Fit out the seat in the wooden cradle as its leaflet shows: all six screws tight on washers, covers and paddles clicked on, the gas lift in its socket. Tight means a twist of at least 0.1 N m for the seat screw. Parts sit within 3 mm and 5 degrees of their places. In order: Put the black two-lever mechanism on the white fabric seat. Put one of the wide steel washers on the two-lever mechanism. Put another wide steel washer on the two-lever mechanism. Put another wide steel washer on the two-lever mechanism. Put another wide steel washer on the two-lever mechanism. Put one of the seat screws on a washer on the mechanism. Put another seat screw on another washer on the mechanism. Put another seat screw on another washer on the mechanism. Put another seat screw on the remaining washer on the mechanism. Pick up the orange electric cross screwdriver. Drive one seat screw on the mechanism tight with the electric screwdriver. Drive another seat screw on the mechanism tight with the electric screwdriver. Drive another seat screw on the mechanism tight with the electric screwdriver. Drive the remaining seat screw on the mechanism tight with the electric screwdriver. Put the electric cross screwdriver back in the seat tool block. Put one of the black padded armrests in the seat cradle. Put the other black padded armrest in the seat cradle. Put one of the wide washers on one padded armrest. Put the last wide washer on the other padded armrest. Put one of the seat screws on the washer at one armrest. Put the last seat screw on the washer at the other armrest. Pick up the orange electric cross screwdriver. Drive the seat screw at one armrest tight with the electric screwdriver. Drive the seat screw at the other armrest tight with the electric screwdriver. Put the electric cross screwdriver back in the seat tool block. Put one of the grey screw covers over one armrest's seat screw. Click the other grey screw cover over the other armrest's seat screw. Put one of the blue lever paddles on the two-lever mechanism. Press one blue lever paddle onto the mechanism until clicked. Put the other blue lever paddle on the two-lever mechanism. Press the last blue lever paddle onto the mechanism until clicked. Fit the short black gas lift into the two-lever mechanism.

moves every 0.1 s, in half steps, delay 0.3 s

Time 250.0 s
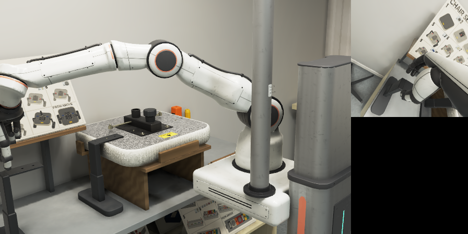C517 R364623542500600500436500577064t521524677i534609678m509610678r486557593l470556584e490551544

R503500500
R503508500
R503518500
R503530500
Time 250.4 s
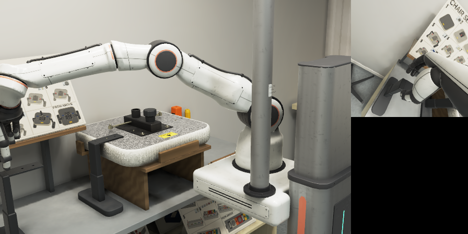C517 R364623542500600500436500577064t521524677i534609678m509610678r486557593l470556584e490551545

R503538500
R503542500500498500500
R503538500
R503526500
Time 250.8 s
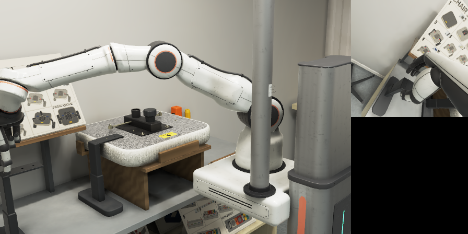C517 R364627542500600500436500577064t521524677i534609678m509610678r486557593l470556584e490552544

R503514500
hold
hold
hold
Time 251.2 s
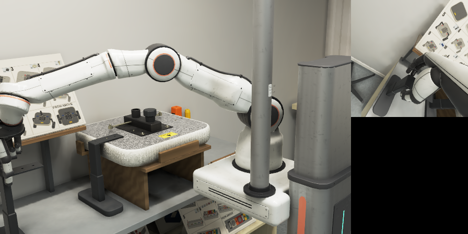C517 R364636542500600500435500576064t521524677i534609678m509610678r486557593l470556584e489554544

R504498501t500505500i500495500m500495500
hold
Rt500505500i500495500m500495500
Rt500504500i500495500m500495500
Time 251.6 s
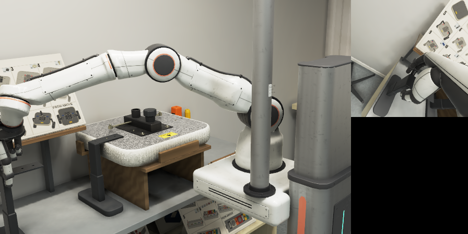C517 R364636542500600500435500576062t521525677i534608678m509609678r486557593l470556584e489554544

Rt500504500i500495500m500495500
Rt500504500i500495500m500495500
Rt500504500i499500500m500494500
Ri499498499m500498499
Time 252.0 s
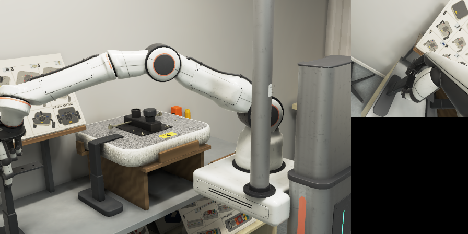C517 R364636542500600500435500576049t522531677i534601678m509601678r486557593l470556584e489553544

R503498500t501519496i499490498m499491497r500500497l500500498
Rt503533490i498482496m499484494r500500496l501500496
Rt504540487i498480495m499481493r500500496
Rr500500496l501501496
Rt504540487i498478494m499479492r500500496l501501497
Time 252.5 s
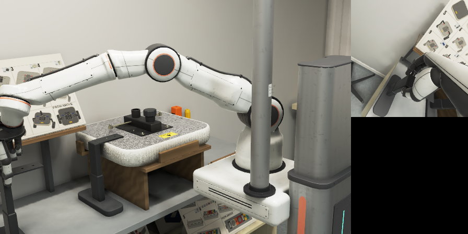C517 R364636542500600500435500576044t521534677i534599678m509599678r486557591l470556582e489554544

Rr500501496l501501497
Rr500501496l500501497
R503496500
R504492501m500480493r499501496l500501497
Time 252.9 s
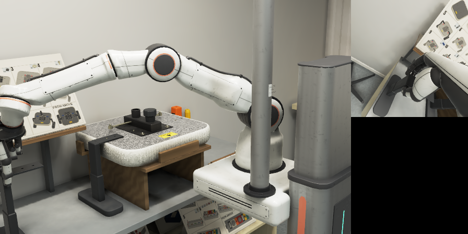C517 R364636542500600500435500576043t521534676i534598678m508599678r486557586l470557578e489553544

R506482499
R510468500r499501497l500501497
R514450500500502500500
R522430501r500502499
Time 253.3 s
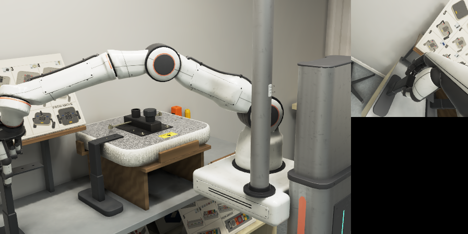C517 R364636542500600500435500576043t522534677i535598678m509599678r486558582l470558574e489553544

R528418503500504500500
R539408508500506500500
R547404514500508500500r499502499
R553400518500512500500
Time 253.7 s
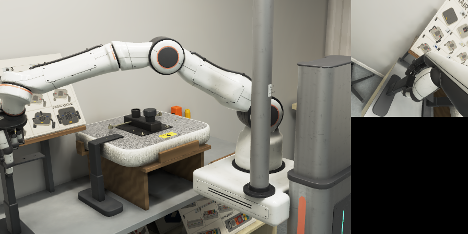C517 R368623542499600500437500577043t522534677i535598678m509599678r486559580l469559572e494546545

R559402525501514498500
R562406527501516496500
R566406532500516497500
R567410533501518498500
